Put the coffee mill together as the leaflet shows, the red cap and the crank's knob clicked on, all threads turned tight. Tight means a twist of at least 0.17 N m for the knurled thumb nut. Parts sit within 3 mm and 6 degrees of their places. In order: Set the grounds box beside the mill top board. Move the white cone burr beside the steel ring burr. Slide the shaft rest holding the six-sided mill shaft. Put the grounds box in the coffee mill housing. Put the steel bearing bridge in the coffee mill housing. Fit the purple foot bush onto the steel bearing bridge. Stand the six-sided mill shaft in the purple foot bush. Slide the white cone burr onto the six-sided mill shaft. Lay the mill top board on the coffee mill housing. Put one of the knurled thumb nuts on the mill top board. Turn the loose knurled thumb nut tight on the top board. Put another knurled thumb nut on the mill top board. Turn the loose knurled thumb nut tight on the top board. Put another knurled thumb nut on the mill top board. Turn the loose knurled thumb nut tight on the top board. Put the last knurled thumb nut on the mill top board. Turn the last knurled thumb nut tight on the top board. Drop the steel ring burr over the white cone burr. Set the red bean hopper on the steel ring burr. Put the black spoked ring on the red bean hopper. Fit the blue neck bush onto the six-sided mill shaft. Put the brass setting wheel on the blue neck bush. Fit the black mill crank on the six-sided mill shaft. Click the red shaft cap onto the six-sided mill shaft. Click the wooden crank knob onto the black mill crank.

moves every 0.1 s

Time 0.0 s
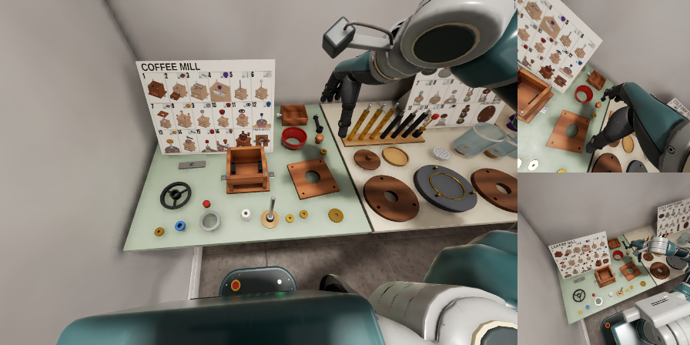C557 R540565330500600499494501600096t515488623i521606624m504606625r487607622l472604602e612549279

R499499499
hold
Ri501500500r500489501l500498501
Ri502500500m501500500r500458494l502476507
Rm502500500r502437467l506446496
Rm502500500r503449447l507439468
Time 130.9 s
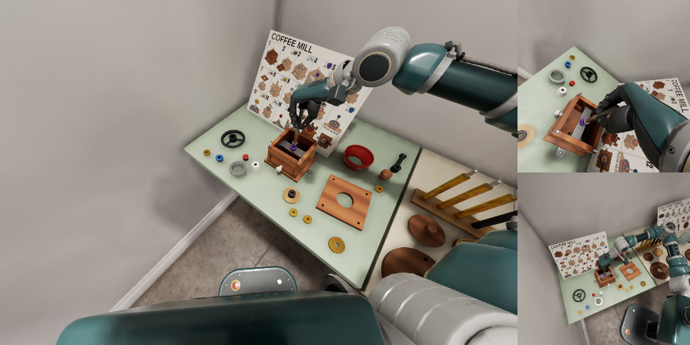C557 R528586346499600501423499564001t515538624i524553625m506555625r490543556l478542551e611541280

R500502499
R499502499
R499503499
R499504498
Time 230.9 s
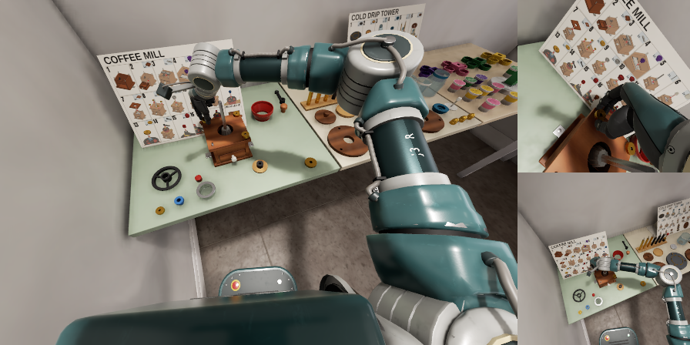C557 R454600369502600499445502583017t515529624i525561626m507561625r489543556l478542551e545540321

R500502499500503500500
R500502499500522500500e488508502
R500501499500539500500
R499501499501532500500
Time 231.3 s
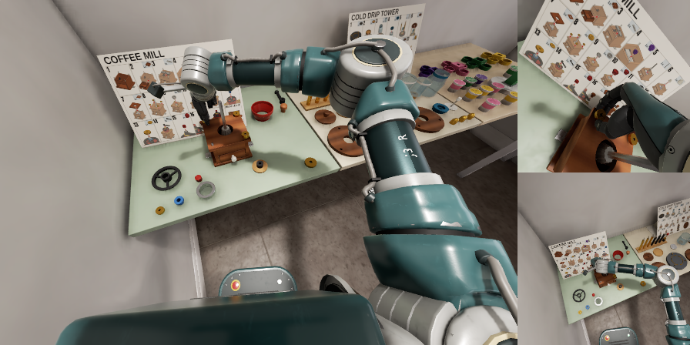C557 R454600369501600499462502592017t515529624i525561625m507561625r489543556l478542551e541542322

R499500499501514499500t504514496m499495498
Rt504516495i498491498m499494498
Rt505517495
R500500500500500500500t503513496i498493498m500496498
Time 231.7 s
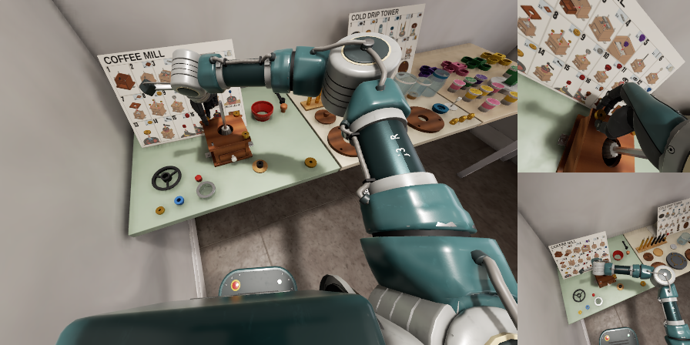C557 R454600369502600499481501598016t515529624i525561626m506561625r489543556l478542551e538541322

R500501499t501504499i499497499m500499499
R499501499t499499500i500500499m500501500
Rt499499500i500501499m500502500
Rt500498500i500502500m500503500
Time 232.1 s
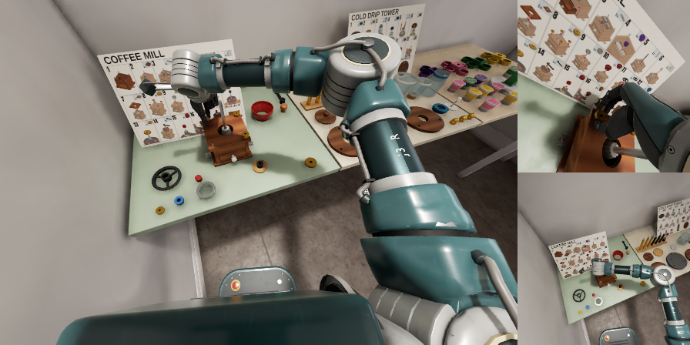C557 R454601369501600499481501598020t514527624i525562625m506562625r489543556l478542551e538541322

Rt500498500i500503500m500503500
Rt500496500i500506500m500505500r500499501l500499501
Rt500497500m500505501r500498504
Rt501499500i499504500r500499503l501498505
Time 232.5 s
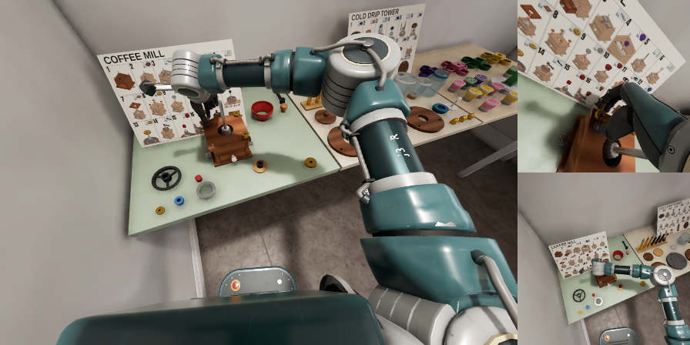C557 R454601369502600499481501598028t514524624i525567625m506567625r490542558l478541552e538541322

Rt501501500r500499507l501499504
hold
Rr500499505l501499503
R500500499500496500500l501499503
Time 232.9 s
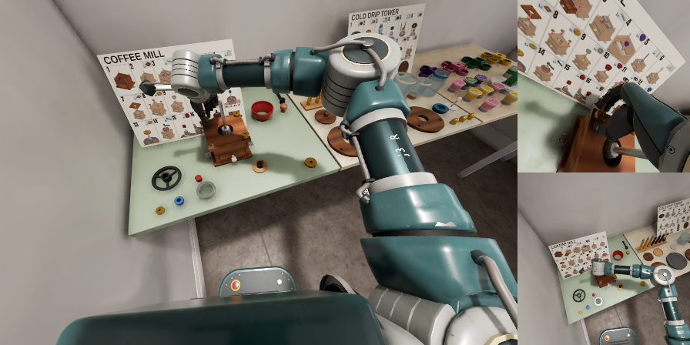C557 R454601369502600499481501598029t515525624i524569625m506569626r490540564l478539556e538541322

R500500499500478501500
R500501500500461502500l500500502e527511501
R503500508500468501500
R503499514
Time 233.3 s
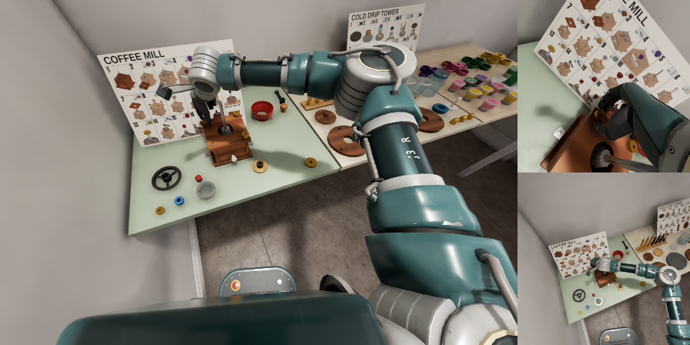C557 R455601370501600499446501584029t515525624i524569625m506569626r490540566l479539559e545544322

R490500503500497500500
R478500487
R484500474
R499499473t506506500
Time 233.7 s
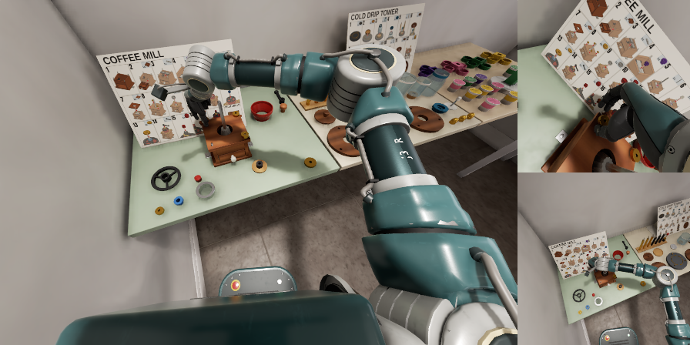C557 R450601367501600499444501583031t513522625i524569625m506569626r490540566l479539559e542544322

R523500493e523497498
R533500515t500501500e527500497
R520501526e509502499
R495501521m500495499
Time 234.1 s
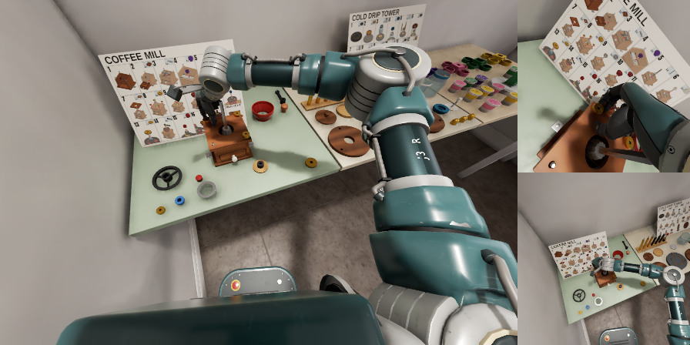C557 R459601370500600499444501583030t515525624i524571626m506570626r490540566l479539559e550544321

R474500503500500500500m500499500
R470499486
R483499474
R500499473t507506500
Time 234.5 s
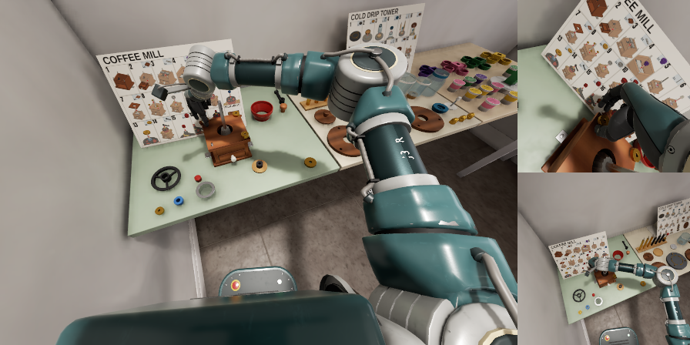C557 R450601367500600499444501583031t513523625i524569625m506568626r490540566l479539559e543544322

R523500494
R533499515t501501500e527500497
R520501525m499495498e509501499
R496500521m500495498
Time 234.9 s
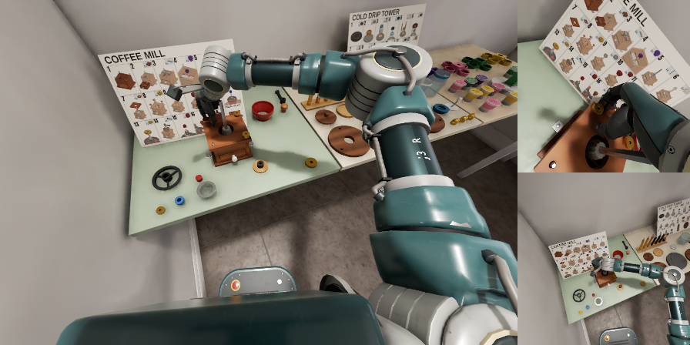C557 R459601370500600499444501583030t515525625i524571626m506569626r490540566l479539559e550544321

R475500504t500499500i499497500m500499500
R470500487
R483499474
R499499473t506506500
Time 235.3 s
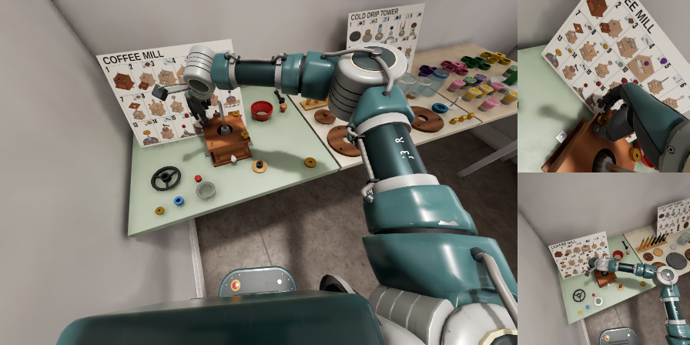C557 R450601367500600499444501583031t514522625i524568626m506569626r490540566l479539559e543544322

R523499493
R533500515t500501500e527500497
R520501526m499495498
R496501522i499496499m500495498
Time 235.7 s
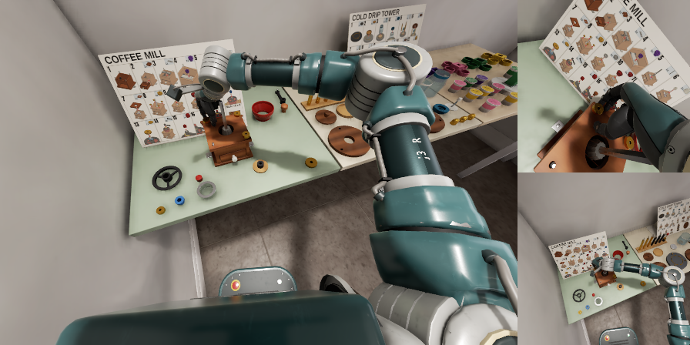C557 R459601370500600499444501583030t515525625i524571626m506569626r490540566l479539559e550544321

R475500504m500499499
R470500486
R483499474
R500499473t507506499e508495499
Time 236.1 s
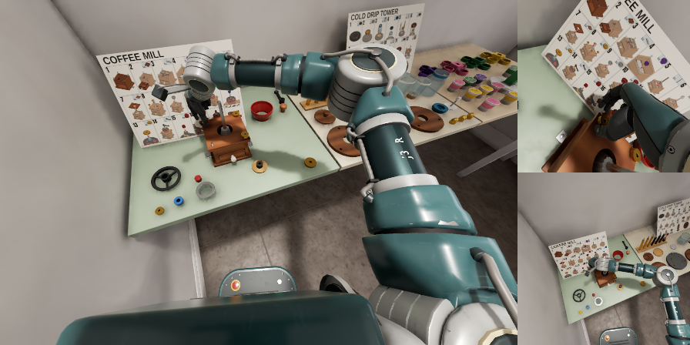C557 R450601367500600499444501583031t513522625i524568625m506568625r490540566l479539559e543544322

R523499494e523497498
R533500515t500501500e527500497
R520501525m499495499
R496501521t499499500m500495499
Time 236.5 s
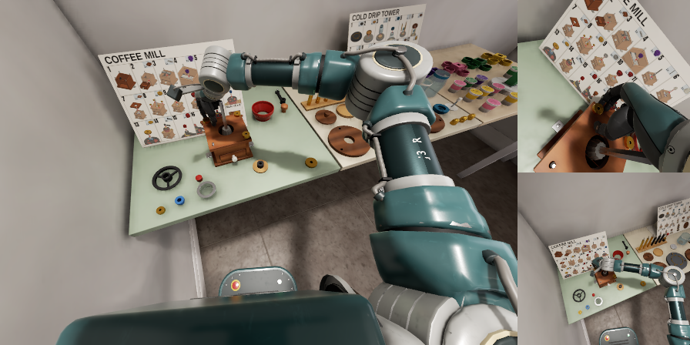C557 R459601370500600499444501583030t515525624i524571626m506569625r490540566l479539559e550543321

R475499504m500499500
R470500487
R483499474t502501500
R500499473t507506500
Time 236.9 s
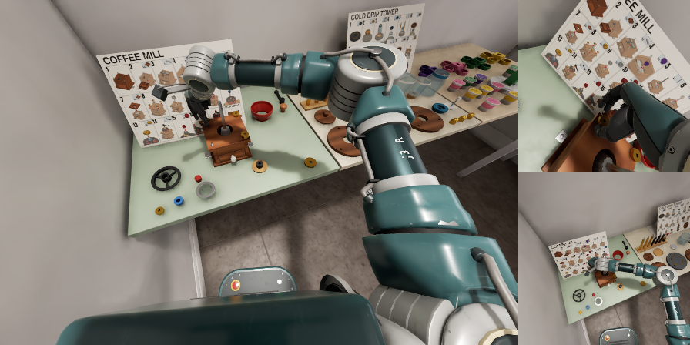C557 R450601367500600499444501583031t513522624i524569625m506568625r490540566l479539559e543544322

R523499494t503503500e523497498
R534500515t500501500e527499497
R520501526
R498501523m499495499
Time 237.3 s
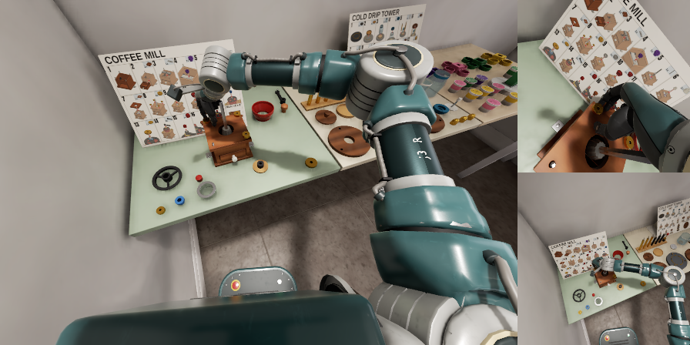C557 R459601370500600499444501583030t515525624i524571626m506569625r490540566l479539559e550543321

R487500512m500499500
hold
Rm500501500
hold
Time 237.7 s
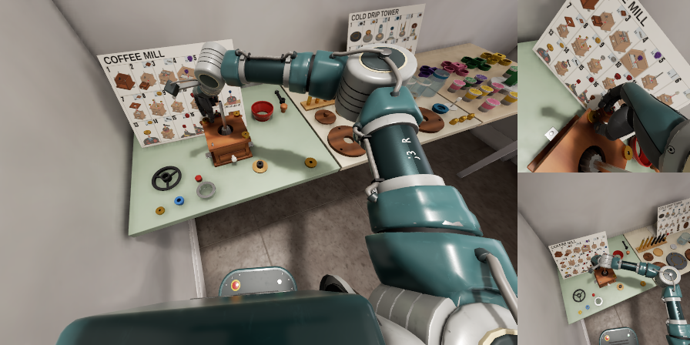C557 R456601373500600499444501583029t515525624i524569625m506568625r490540566l479539559e546544322

hold
hold
R486499491
R476499481
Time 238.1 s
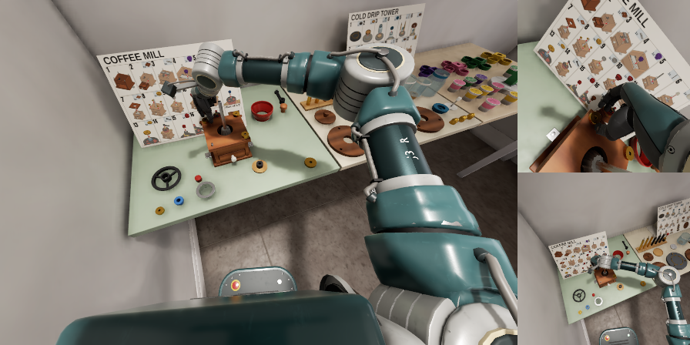C557 R453601372501600499444501583032t510522624i524569625m506569625r490540566l479539559e545544322

R482499473
R499499473t507505500
R523500493e523497498
R533500514t501501500e526499497
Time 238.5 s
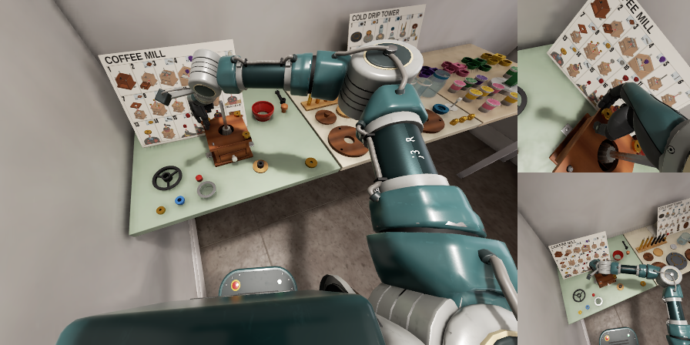C557 R455601366500600500444500583032t516525624i524569625m507575627r490540566l479539559e548543322

R520501526m499494499
R496501522
R475500504m500499500
R470500486
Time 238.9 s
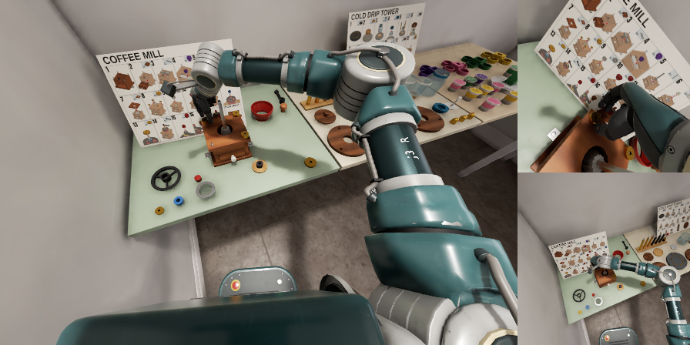C557 R453601371501600499444501583032t510522625i524569625m506568625r490540566l479539559e545544322

R483499474
R499499473e508495499
R523499493e523496498
R533500515e527500497
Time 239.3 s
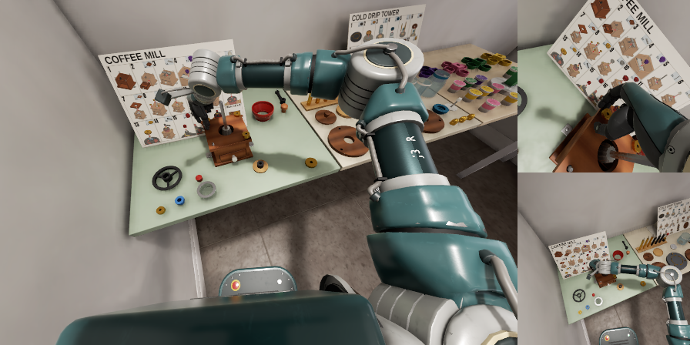C557 R455601366500600500444500583032t515525625i524569625m507575627r490540566l479539559e547543322

R520501526
R496501522m500495498
R475499504m500499500
R471500486
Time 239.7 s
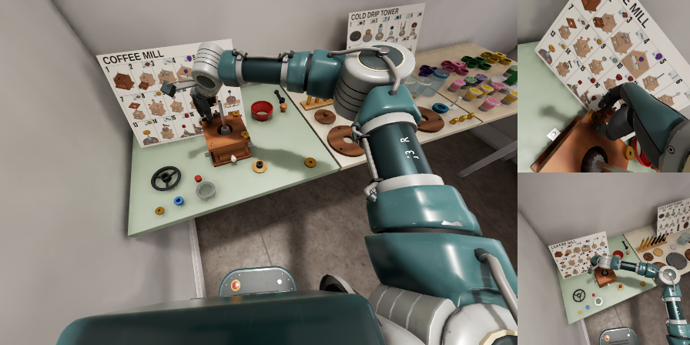C557 R453601371501600499444501583032t510522625i524569625m506569625r490540566l479539559e545544322

R483499474t502501500
R499499473t506506500
R523500493t502503500e523497498
R534500515t500501500e527499497
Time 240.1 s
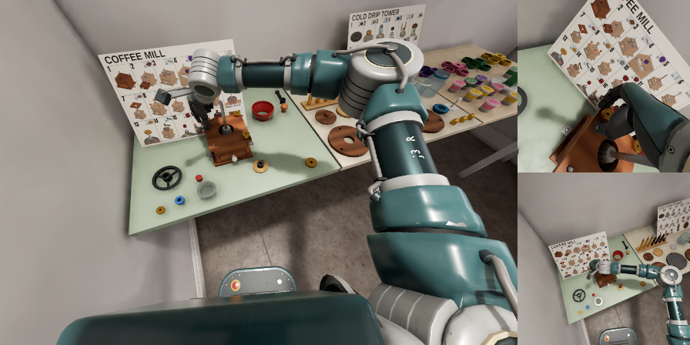C557 R455601366500600500444500583032t515525625i524569625m507575627r490540566l479539559e547543322

R520501526m499495498
R496501522m500495498
R474500503m500499500
R471500487
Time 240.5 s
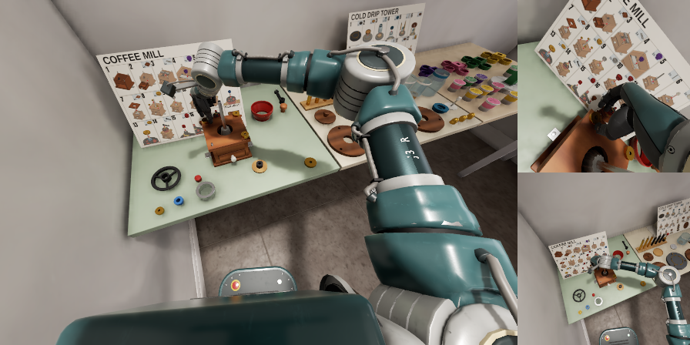C557 R454601372500600499444501583029t513524625i524569625m506568625r490540566l479539559e545544322

R484499474
R500499473t507505500e508495499
R523500493e523497498
R533500515t501501500e524500498
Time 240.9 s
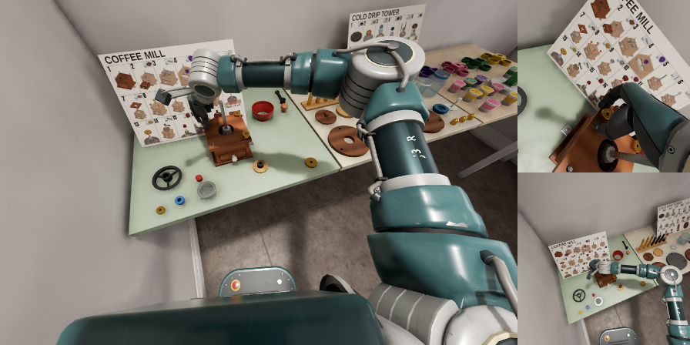C557 R456601366500600500444500583032t516525625i524569625m507575627r490540566l479539559e547542322

R520501526m499494498
R496501522m499495498
R474500503m500499500
R470500486
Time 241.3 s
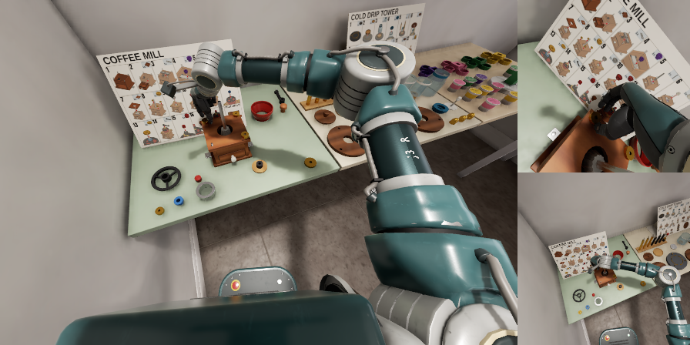C557 R453601371501600499444501583032t510522625i524569625m506568625r490540566l479539559e545543322

R483499474m500501500
R500499473
R524500494e523497498
R534500515e527499497
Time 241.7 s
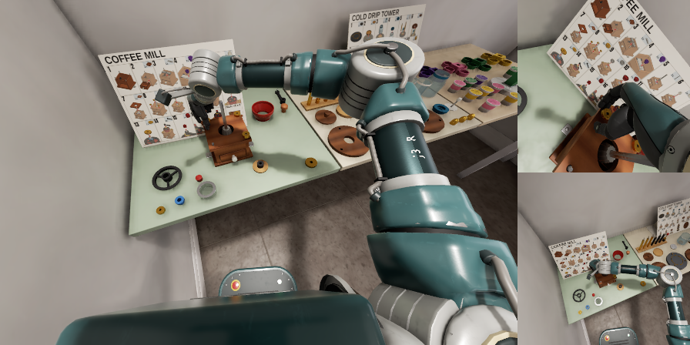C557 R456601366500600500444500583032t515525625i524569626m507575626r490540566l479539559e547542322

R520501526m499494499
R496501521m500495499
R474500504m500499500
R470499487
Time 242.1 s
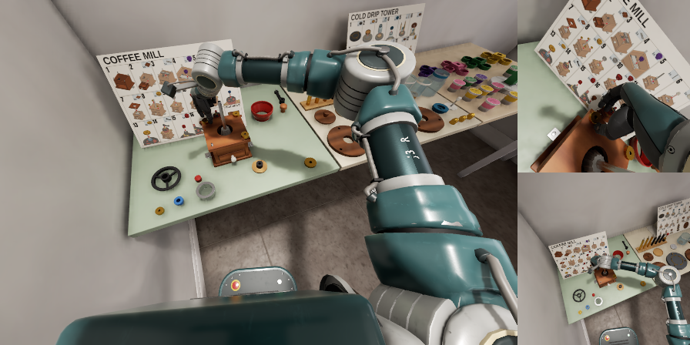C557 R453601371501600499444501583032t510522625i524569625m506568625r490540566l479539559e545543322

R483499474
R500499473e510493498
R523500493t502503499
R533499515
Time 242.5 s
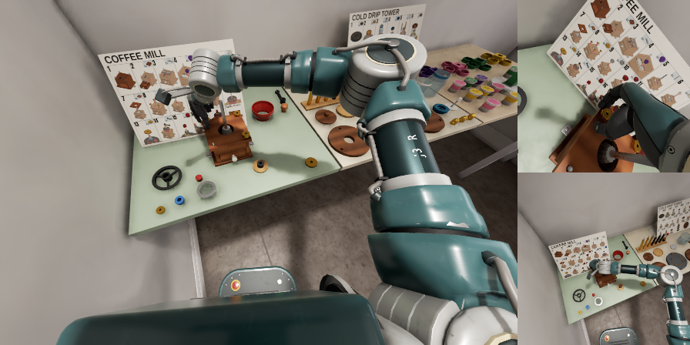C557 R456601366500600500444500583032t515525624i524569625m507575627r490540566l479539559e547541321

R520501526
R499501523t500499500m500494498
R488500512m500499500
R492499504
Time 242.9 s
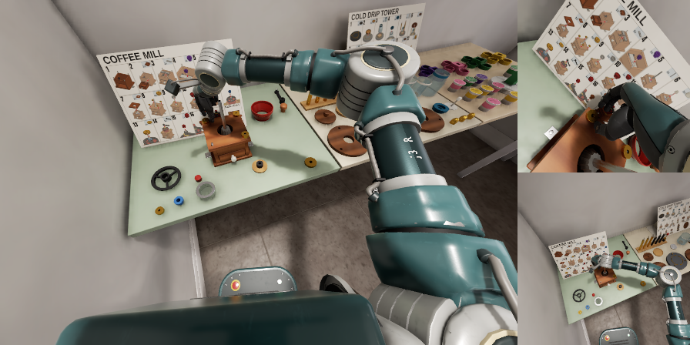C557 R456601373500600499444501583029t515525624i524569625m506568625r490540566l479539559e546543321

hold
hold
R487500490
R476500481e482497501
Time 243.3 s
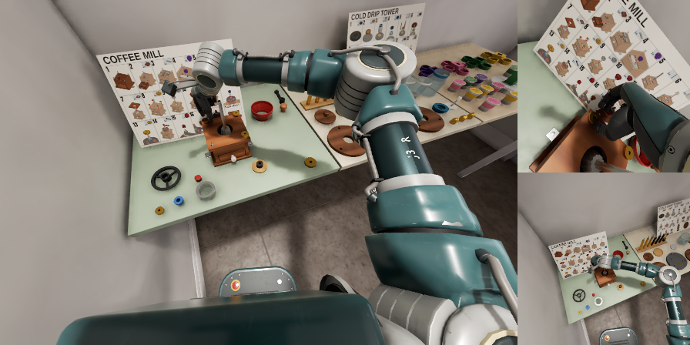C557 R453601371500600499444501583032t512522624i524569625m506569625r490540566l479539559e545543322

R482500472e492495500
R499499473t505505500e507494499
R523500493e523498498
R533499515t500501500e525502498
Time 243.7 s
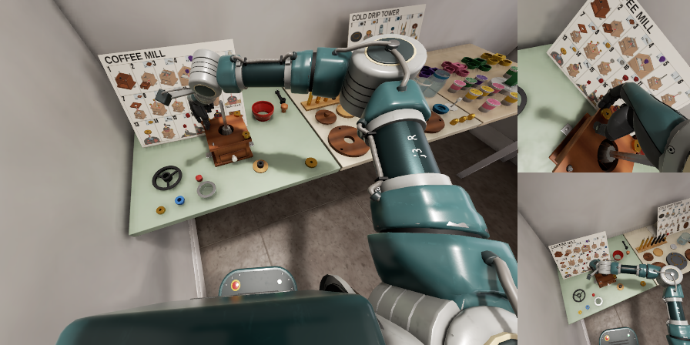C557 R454601364500600500444500583032t515524624i524569625m507574627r490540566l479539559e547541321

R520501526e508505500
R498501524m500494498
R475500504m500499499
R470499486
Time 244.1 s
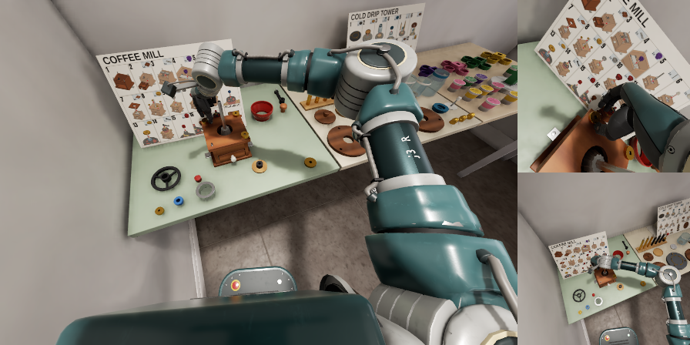C557 R453601371501600499444501583031t509523624i524569625m506568625r490540566l479539559e545543321

R483499474
R498499472t509504500
R522499493e522497498
R533500515t501501500e527500497
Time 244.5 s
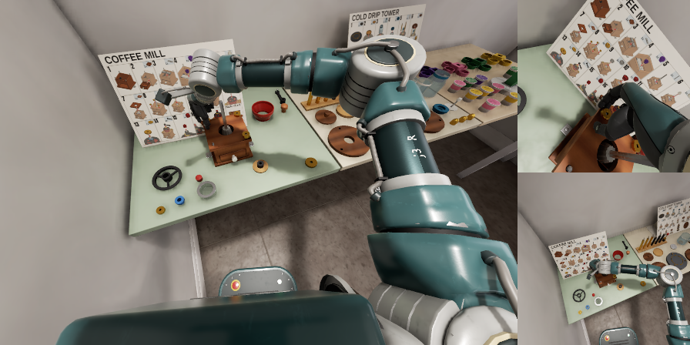C557 R456601366500600500444500583032t516525624i524569625m507575626r490540566l479539559e547541321

R520501525e508504500
R498501523t499500500m500495499e487505502
R475500504m500499500
R470500487
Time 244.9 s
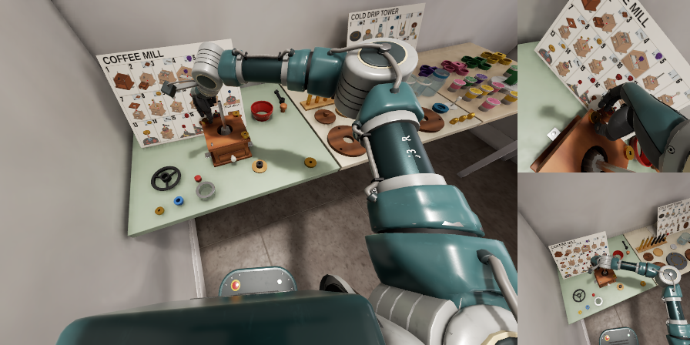C557 R453601371501600499444501583031t509523624i524569625m506569625r490540566l479539559e545542321

R483499474
R498499471t510504500
R522499493
R533500514t501501500e525501498
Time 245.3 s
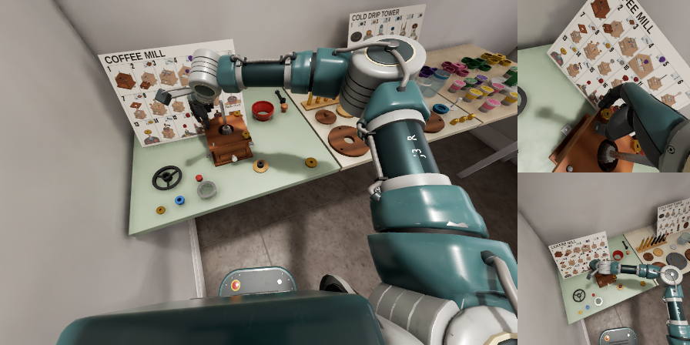C557 R454601365500600500444500583031t516525624i524569625m507574626r490540566l479539559e547542322

R517502516e509500499
R495503507m499494499
R484502498i499495499m500499500
Ri499497499
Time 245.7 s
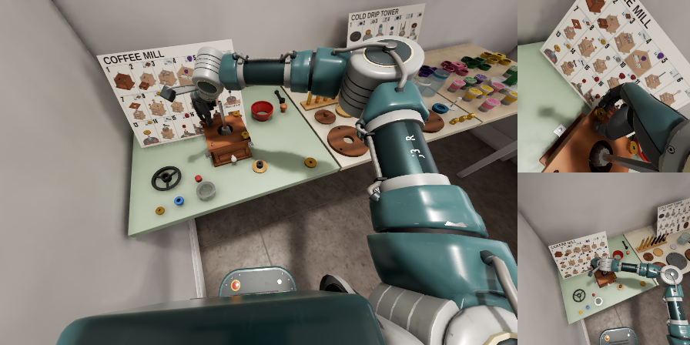C557 R454602368500600499444501583028t515525624i524569625m506568625r490540566l479539559e547542321

Ri500499500
Ri500501500
hold
hold
Rt500502500i500498500m500497500
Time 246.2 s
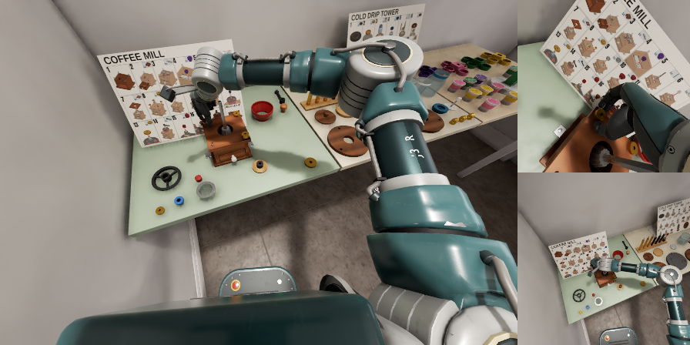C557 R454602368500600499444501583029t515525624i523569625m506569625r490540566l479539559e546542321

R500500499t500504500i500496500m500495500
Rm500495500
Rt500504500i500496500m500495500
Rt500504500i500496500m500495500
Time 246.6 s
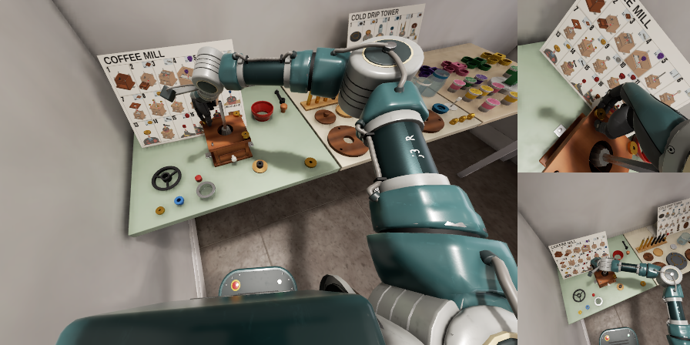C557 R455602369500600499444501583020t515529624i524565625m506563625r490540566l479539559e546542321

Rt500504500i500501500m500495500
R499500499t500504500m500500499
Rt501512496i499493498m500494497r500500499l500500499
R499500499500502500500t502523491i498487496m499489494r500500497l501500497
R499500499500513500500t501516495i499491498m499491497
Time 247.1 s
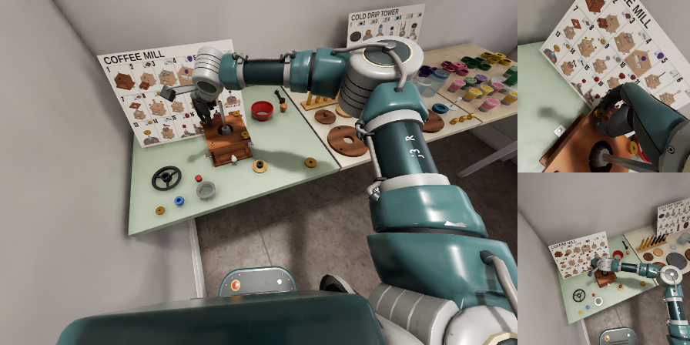C557 R455602369500600499445501584016t515532624i523564625m506561625r490540565l478539558e546542321

R498499499500526500500t502518494i499490498m499491497r500500497l501501497
R498499499500533499500t503521492i499489497m500489496r500500497l501501497
R498499499500534499500t506525490i498488496m500487494e472493499
R498500500500534500500t509529488i497487495m499485493r500501497l500500498
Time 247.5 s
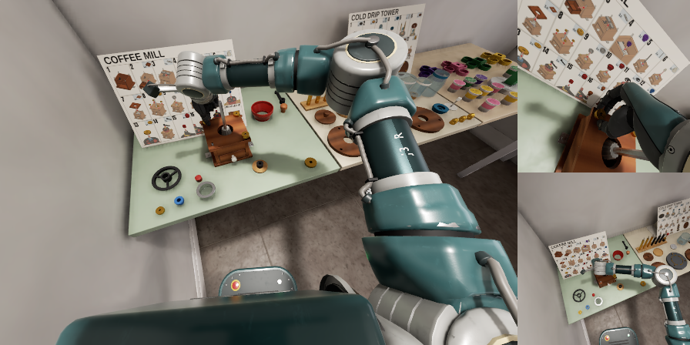C557 R455602369500600499483501598014t510532623i524562625m507560625r490540561l479540554e538539321

R497499500501534500500t511531486i497486495m499484492r500501497l500500498
R497499500501534499500t513533484i497485494
R498499500500532499500t515533485r500501498l500501498e469509497
R498499500500521500500r500501498
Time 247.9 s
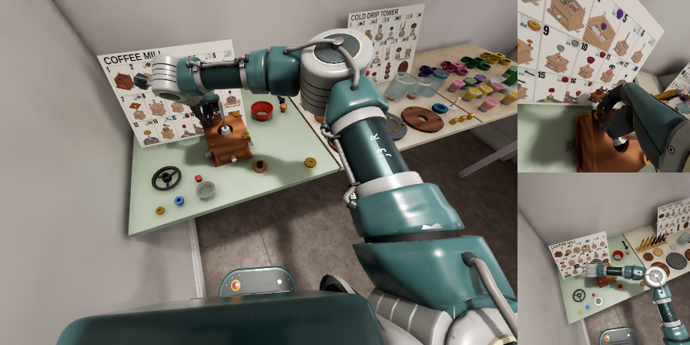C557 R455602369501600499529500596009t507535622i524561625m507557624r490541558l479540552e526540321

Rt518531485i497485494
R496498500500502500500
Rt519530485i497485494m498489494r500501499l500501499
hold
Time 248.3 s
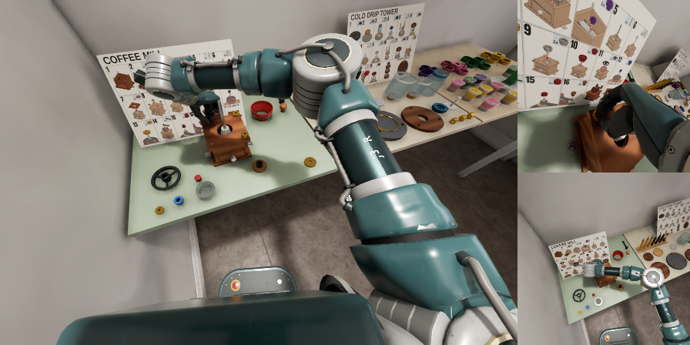C557 R455601369501600499537500593005t507537622i524560624m506552622r490542556l478541551e524541321

Rt515523491i497488496m499495498l500501500
R498499501t505508498i499496499m501502501l500500501e503505501
R501499501t500499500i500500499m501504502r500499501l500499501e505510503
R501498501t500499500i500501500m501505502e506509502
